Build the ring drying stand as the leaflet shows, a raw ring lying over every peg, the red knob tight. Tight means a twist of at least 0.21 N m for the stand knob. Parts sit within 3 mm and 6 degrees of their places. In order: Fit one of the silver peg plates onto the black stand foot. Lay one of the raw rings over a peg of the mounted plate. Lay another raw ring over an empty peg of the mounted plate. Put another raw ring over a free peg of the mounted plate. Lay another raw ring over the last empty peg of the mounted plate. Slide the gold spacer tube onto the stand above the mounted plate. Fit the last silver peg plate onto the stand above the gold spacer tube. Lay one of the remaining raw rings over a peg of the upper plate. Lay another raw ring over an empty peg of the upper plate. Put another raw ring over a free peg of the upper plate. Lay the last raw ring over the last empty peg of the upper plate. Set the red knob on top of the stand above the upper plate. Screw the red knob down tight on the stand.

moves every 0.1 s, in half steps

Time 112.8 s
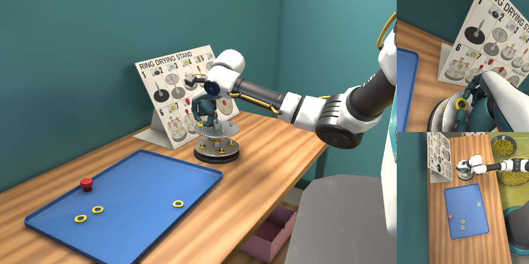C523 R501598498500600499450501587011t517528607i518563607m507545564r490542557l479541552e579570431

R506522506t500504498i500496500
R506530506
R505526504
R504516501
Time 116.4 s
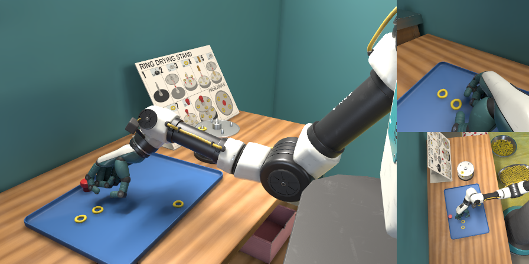C523 R443616426481584449407501537018t517524607i517570607m507543574r490540566l479539559e544581400

R483524475
R494518487499498502500
hold
hold
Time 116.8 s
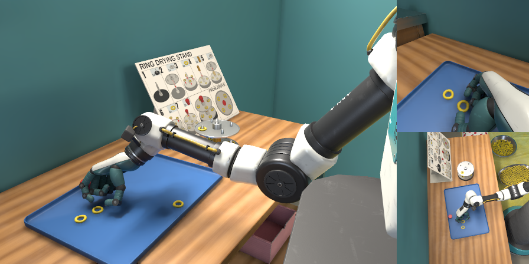C523 R441619423481583448406500535018t517524607i517570607m507543574r490540566l479539559e542581399

hold
hold
R502500501
hold
R502498501
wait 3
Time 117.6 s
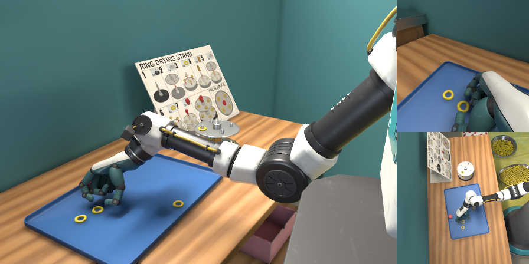C523 R440618423481583448407500536018t517524607i517570607m507543574r490540566l479539559e542581398

R499514504497498501500
R494526506
R494532506
R497526503
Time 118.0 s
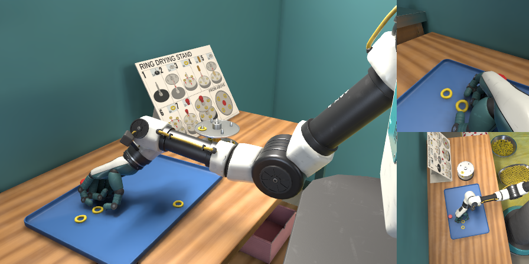C523 R439623424481583447406500535018t517524607i517570607m507543574r490540566l479539559e540579400

R502516501
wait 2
R504504501l500500501
hold
Rt501505500i501495500
hold
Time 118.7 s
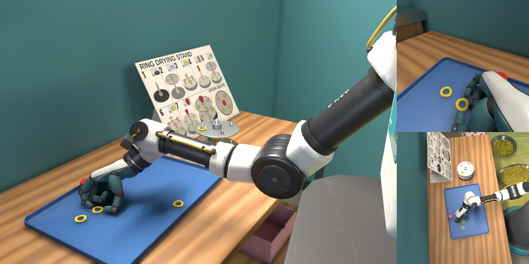C523 R439624424481583448406500535017t517524607i517569607m507543574r490540566l479539560e540579399

hold
Ri500495501
hold
Rt499498499i500499499
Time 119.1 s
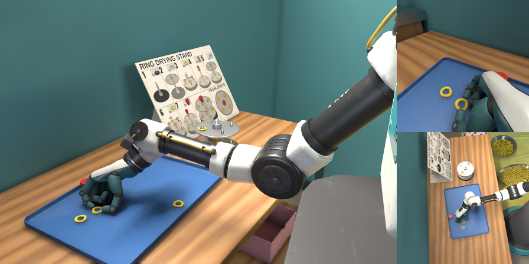C523 R439624424480583448406500535011t518528607i518564609m507543574r490540566l479539560e540579399

Rt499501498i500498498m500500498r500500498l500500498
Rm500500497r500500497l501500497
R506492502t500504499i500496499m500500497
R511476506m500500497r500500497l501501497
